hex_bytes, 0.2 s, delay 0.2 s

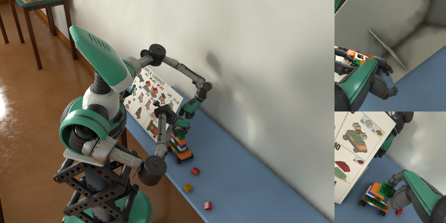R 92 1148 1246, 2 100 -1, 87 -1 49, 26, tips 15 24 124, 24 65 125, 7 66 125, -10 43 56, -22 42 51. L 143 1202 1436, -1 100 1, 88 0 48, 41, tips 15 -19 124, 24 -75 125, 6 -75 125, -10 -40 66, -21 -39 60. Base. Camera 1285, 2 63 78, 100 -3 0

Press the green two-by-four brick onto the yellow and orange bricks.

7FE7FD788800800800AC97FE7E28047FD8118027FE810803800800800800800800800800800800800800932800800800800800800800800800800800800800800800800800800
